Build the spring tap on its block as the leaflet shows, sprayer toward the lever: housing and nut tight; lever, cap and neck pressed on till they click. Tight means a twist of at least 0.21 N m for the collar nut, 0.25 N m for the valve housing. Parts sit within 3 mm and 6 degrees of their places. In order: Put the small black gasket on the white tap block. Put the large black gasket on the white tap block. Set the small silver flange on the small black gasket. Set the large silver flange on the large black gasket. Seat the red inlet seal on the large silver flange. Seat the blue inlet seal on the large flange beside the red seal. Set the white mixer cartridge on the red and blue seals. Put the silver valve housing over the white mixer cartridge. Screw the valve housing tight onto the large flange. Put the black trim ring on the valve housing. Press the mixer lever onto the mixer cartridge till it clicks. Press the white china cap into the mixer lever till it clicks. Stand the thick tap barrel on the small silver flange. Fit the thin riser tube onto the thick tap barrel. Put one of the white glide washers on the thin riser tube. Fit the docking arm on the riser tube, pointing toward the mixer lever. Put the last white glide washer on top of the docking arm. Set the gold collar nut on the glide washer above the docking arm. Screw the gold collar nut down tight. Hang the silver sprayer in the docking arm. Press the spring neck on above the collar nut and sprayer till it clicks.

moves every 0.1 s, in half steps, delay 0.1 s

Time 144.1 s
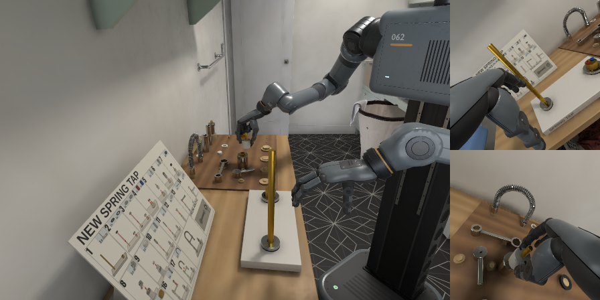C525 R518611499494599484406499535017t516523623i525568625m506545563r486543556e618567551 L552597376475597506594526479096t517513622i529394623m506393625r482393621e673568349

R516504426500462498500
R514504426500462498500
R514504426498464500500e468494504
R514504426498464500500
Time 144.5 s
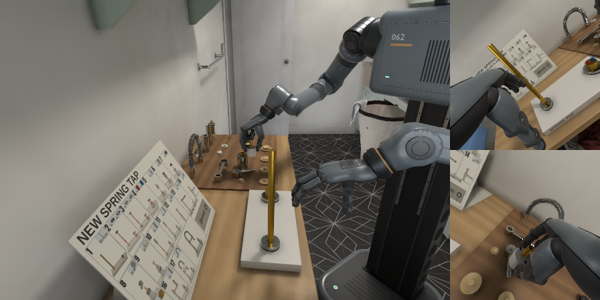C525 R521612482499599483400500507017t516523623i525568625m506545563r486543556e612566552 L552597376475597506594526479096t517513622i529394623m506393625r482393621e673568349

R515502428500464500500
R514502426500464500500
R514504426500464498500
R514504426498464498500
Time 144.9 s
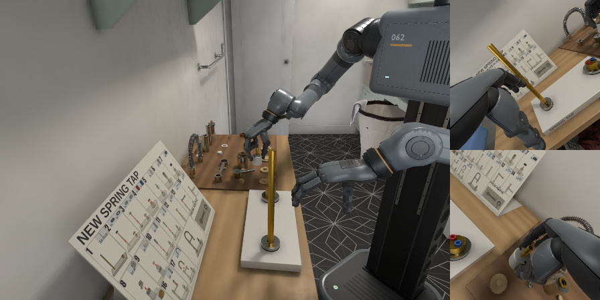C525 R525613466504599484402500479017t516523623i525568625m506545563r486543556e603566550 L552597376475597505594526479096t517513622i529394623m506393625r482393621e673568349

R514504426498464500500
R514504426500464500500
R515502428500464498500
R515502428500466498500
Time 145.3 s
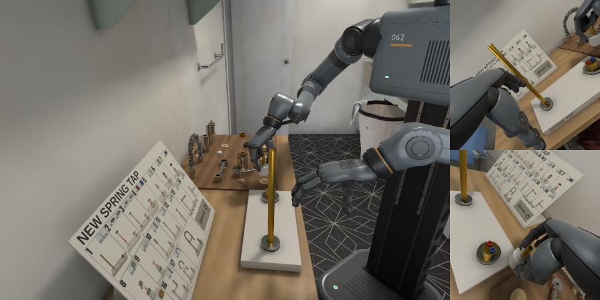C525 R528614449508599486412500452017t516523623i525568625m506545563r486543556e593566546 L552597376475597505594526479096t517513622i529394623m506393625r482393621e673568349

R511504433500468500500
R510508447498474500500
R508514466498482500500
R503510483
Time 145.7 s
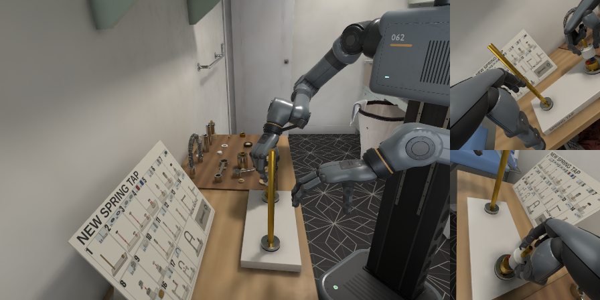C525 R531616437511599488423500436017t516523623i525568625m506545563r486543556e585567541 L552597376475597506594526479096t517513622i529394623m506393625r482393621e673568349

hold
Rt504516497
hold
R502500500
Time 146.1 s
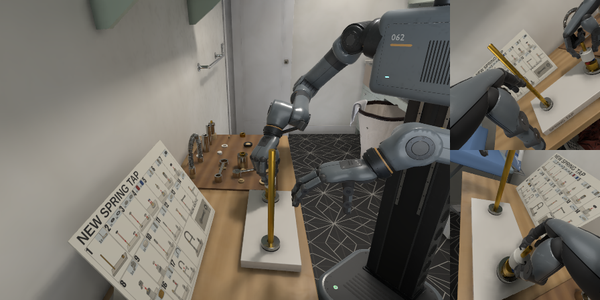C525 R531617437511599487424500435017t517523624i525568625m506545563r486543556e585568540 L552597376475597506594526479096t517513622i529394623m506393625r482393621e673568349

R502504502499504496500
R503506504499506494500
hold
hold
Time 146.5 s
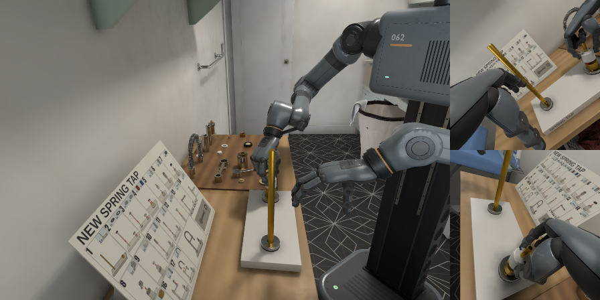C525 R531618437513598486422502437017t517523624i525568625m506545563r486543556e585568540 L552597376475597506594526479096t517513622i529394623m506393625r482393621e673568349

hold
R500504500502500500500
R500510500504498499500
R500512498
R500512500
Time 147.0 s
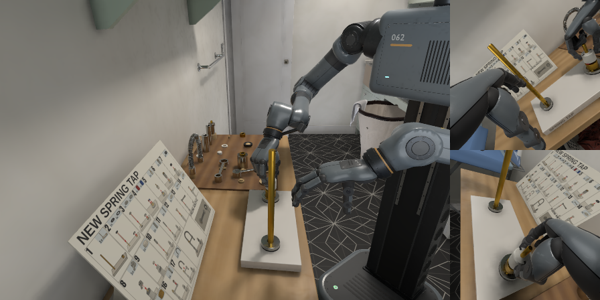C525 R531619437514598488423503437017t517523624i525568625m506545563r486543556e585569539 L552597376475597506594526479096t517513622i529394623m506393625r482393621e673568349

R500508500
hold
R500500500
hold
Rt502512497i499489497
Rt501504499i500496499
Rt500499500i500501500
Rt500499500i500501500
Rt500498500i500502500
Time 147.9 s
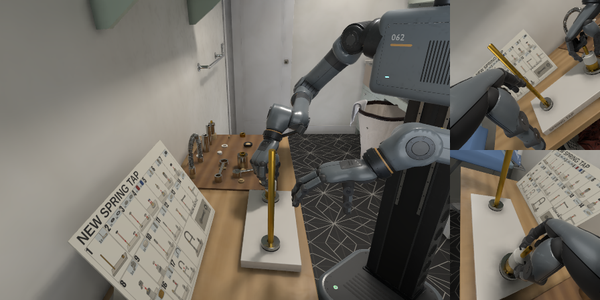C525 R531620437513598488423503437021t517521624i526570625m506545563r486543556e585569539 L552597376475597506594526479096t517513622i529394623m506393625r482393621e673568349

Rt500498500i500502500
Rt500494500i500506500m500500502r500499502
Rt500492500i501508500m500499506r500499505
Rt500494500m500500506r500499505
Rm500500506r500499505
Rm500500506r500499505
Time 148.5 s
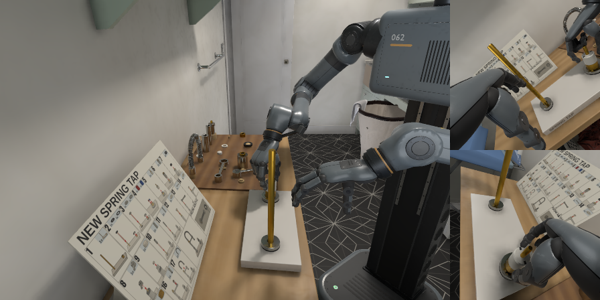C525 R531621437513598488423503437031t517514624i526578625m506545569r487542561e585569539 L552597376475597506594526479096t517513622i529394623m506393625r482393621e673568349

Rr500499505
Rm500499504
hold
hold
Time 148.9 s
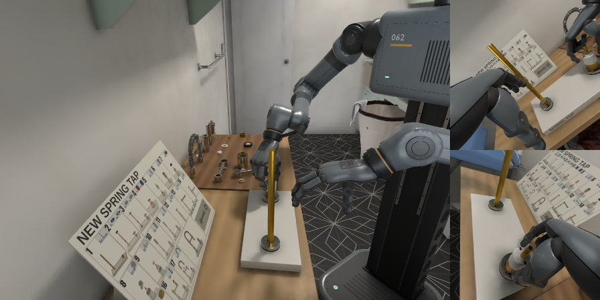C525 R531620437513598488423503437032t516513624i526579625m506543575r487541566e585569539 L552597376475597506594526479096t517513622i529394623m506393625r482393621e673568349

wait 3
R495482507
R488466521500504500500t500498500i500503500
R483470548500514500500t500496500i500505500e508472533
R480482575500524500500
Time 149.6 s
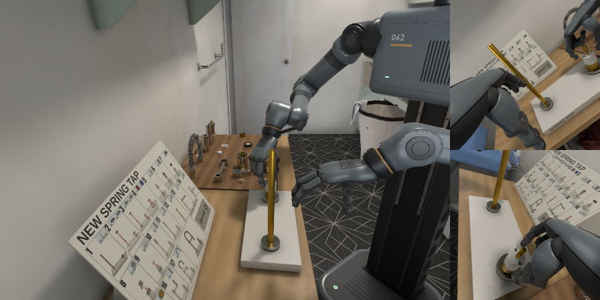C525 R529616440513598488421503439033t516513624i527580625m506543575r487541566e586565543 L552597376475597506594526479096t517513622i529394623m506393625r482393621e673568349

R479494592498530500500
R480502598498534500500
R480506598500534500500
R480506596500534500500
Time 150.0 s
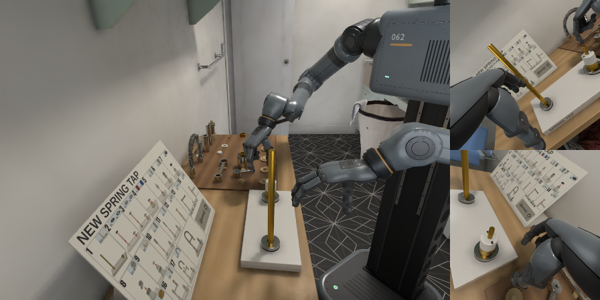C525 R524615461510598484409502459038t516510624i527583625m506543575r487541566e597561553 L552597376475597506594526479096t517513622i529394623m506393625r482393621e673568349

R478508598498536500500
R478508598498536502500
R480506599500534502500
R480506598500534500500e541492512
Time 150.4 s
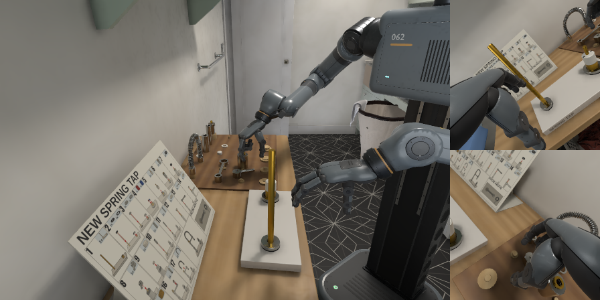C525 R519617483504598480401501486038t516510624i527583625m506543575r487541566e610559557 L552597376475597506594526479096t517513622i529394623m506393625r482393621e673568349

R480508596500534500500
R481506589500532502500
R483504572500526502500
R489504551500518500500
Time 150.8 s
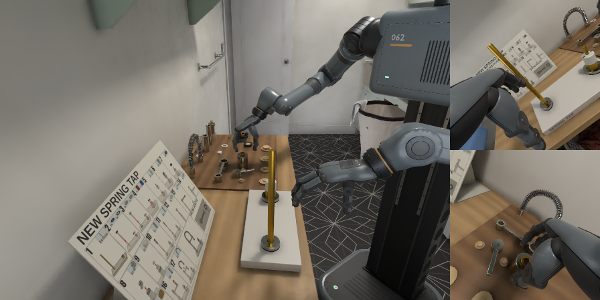C525 R515618503499598479401501511038t516510624i527583625m506543575r487541566e617559558 L552597376475597506594526479096t517513622i529394623m506393625r482393621e673568349

R495502525500510500500
hold
R500500500
hold
